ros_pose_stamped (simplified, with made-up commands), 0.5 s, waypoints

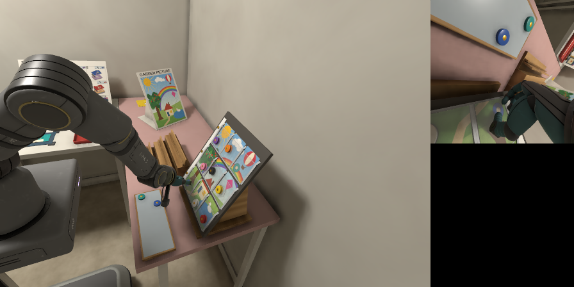R 514 64 61, 89 1 -46, -27 82 -50, 10, tips 14 23 90, 15 56 91, 6 37 62. Base. Camera 333 -450 611, 39 73 -56, 91 -40 11
pose: {position: {x: 0.5142, y: 0.0640, z: 0.0610}, orientation: {x: -0.258, y: 0.815, z: -0.153, w: 0.496}}
gripper: {position: 0.0103}
thumb: {thumb_x: 0.0142, thumb_y: 0.0233, thumb_z: 0.0903}
index: {index_x: 0.0148, index_y: 0.0557, index_z: 0.0912}
middle: {middle_x: 0.0056, middle_y: 0.0367, middle_z: 0.0621}
base: {forward: 0.0000, left: 0.0000, turn_left: 0.000}

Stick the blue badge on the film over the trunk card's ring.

pose: {position: {x: 0.4848, y: 0.0602, z: 0.0572}, orientation: {x: -0.272, y: 0.873, z: -0.120, w: 0.386}}
gripper: {position: 0.0209}
thumb: {thumb_x: 0.0141, thumb_y: 0.0163, thumb_z: 0.0901}
index: {index_x: 0.0139, index_y: 0.0621, index_z: 0.0916}
middle: {middle_x: 0.0056, middle_y: 0.0367, middle_z: 0.0622}
base: {forward: 0.0001, left: 0.0000, turn_left: 0.000}
